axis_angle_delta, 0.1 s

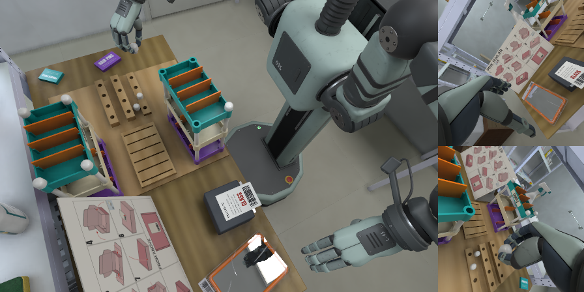R 533 -183 1077, 0 -1 -100, 84 55 0, 16, tips 13 23 104, 17 51 105, 3 51 105, -10 46 102. L 341 446 1118, 0 0 -100, -100 0 0, 81, tips 13 10 103, 18 -89 104, 3 -89 105, -11 -90 102. Base. Camera 575 385 1576, -24 -37 -90, -91 41 8

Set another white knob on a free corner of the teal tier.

right position: -1.4 5.3 1.8; rotation: 0.92 0.18 0.36 0.1; gripper: 0.0; thumb: 0.1 0.8 -0.2; index: 0.0 -0.5 -0.2; middle: 0.0 -0.3 -0.1; ring: 0.0 0.0 -0.1
